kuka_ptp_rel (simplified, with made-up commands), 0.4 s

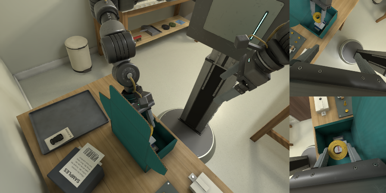R joints 85 22 -97 90 -49 4 -105, 564 -16 949, 6 55 -83, 99 -11 0, 54. L joints 120 35 -98 144 -56 6 -49, 373 107 1122, 14 -39 -91, -96 -29 -2, 110. Torso joints 776. Base. Camera 815 157 1468, -52 -40 -75, -68 73 8

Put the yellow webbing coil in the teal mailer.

R: PTP_REL {A1 -3.72, A2 -2.46, A3 -1.54, A4 -4.39, A5 2.82, A6 -1.20, A7 -3.14}
R: GRIP(50.8)
L: PTP_REL {A1 0.07, A2 -0.16, A3 0.04, A4 0.10, A5 0.00, A6 -0.05, A7 0.24}
